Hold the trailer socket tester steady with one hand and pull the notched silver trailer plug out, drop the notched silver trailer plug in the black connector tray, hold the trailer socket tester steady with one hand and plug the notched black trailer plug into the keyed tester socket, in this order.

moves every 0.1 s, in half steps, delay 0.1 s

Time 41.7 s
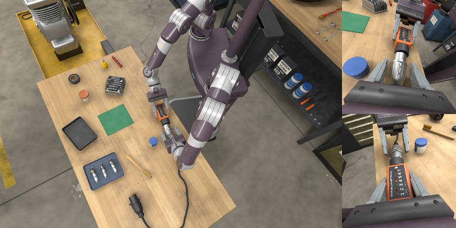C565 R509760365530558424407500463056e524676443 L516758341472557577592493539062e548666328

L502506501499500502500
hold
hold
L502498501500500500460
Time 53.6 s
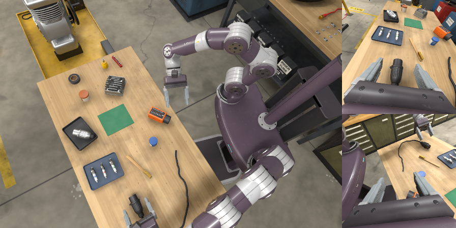C565 R524713355516557420402500481077e570640389 L481743253459557571587500550085e556680247

hold
L502506501
L501514506
L501526510
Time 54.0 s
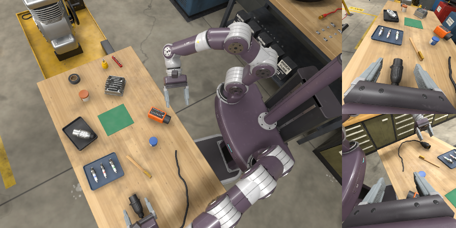C565 R524713355516558420402500481077e570640389 L481744253459557572587500550085e556681247

L501536510500500500486
L501544510
L500546507499498502492
L501540506
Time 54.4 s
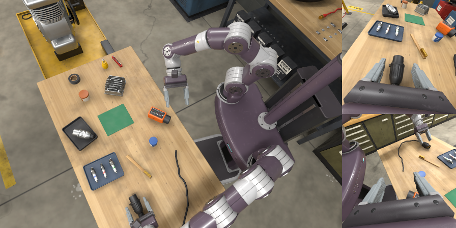C565 R524713355516557420402500481077e570640389 L481752255459557572587500550064e554686248

L502532504
L501522503
L502514501
L502506501
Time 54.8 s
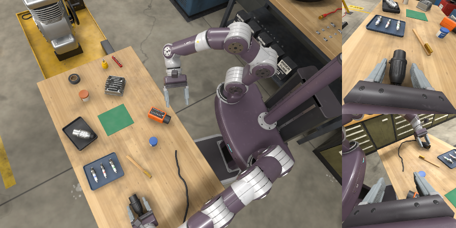C565 R524713355516558420402500481077e570640389 L481759255459557571586500550064e554691248

hold
hold
L502498501500500500460
L502498501500500500460
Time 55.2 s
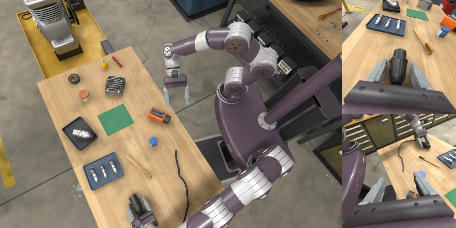C565 R524713355516557420402500481077e570640389 L481760255458557571586500550061e554691248

L502500501500500500460
L502500501500500500490
L502498501500500500490
L502496501500500500490
L502488501
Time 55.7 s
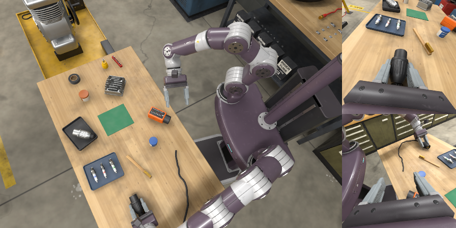C565 R524713355516557420402500481077e570640389 L481760255459557571586500550044e554692248

L502472501
L503456499
L503444499
L502444501
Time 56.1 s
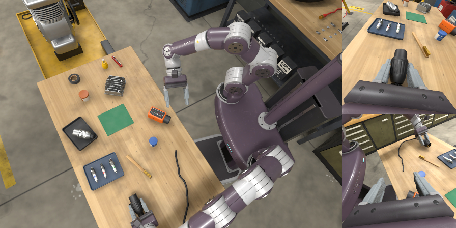C565 R524713355516557420402500481077e570640389 L481753255458557571586500551044e554687248

L502452501
L502466501
L502482501
hold
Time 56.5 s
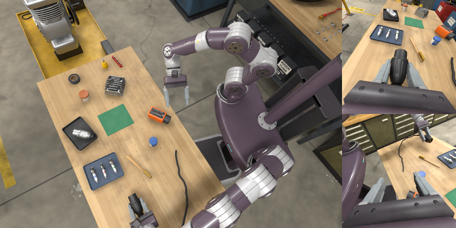C565 R524713355516557420402500481077e570640389 L481745255458557571586500550044e555681249

L502496501
hold
L503494502
L505486503
L510476504499502502500
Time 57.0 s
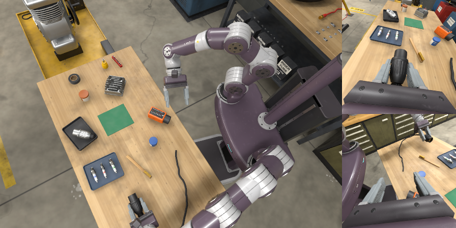C565 R524713355516557420402500481077e570640389 L481744255458557571586500550044e555680249

L515458507498502503500
R502498501 L521440511497502505500
R502492497501500498500 L528424515496504507500
R502486489 L534416517495506508500
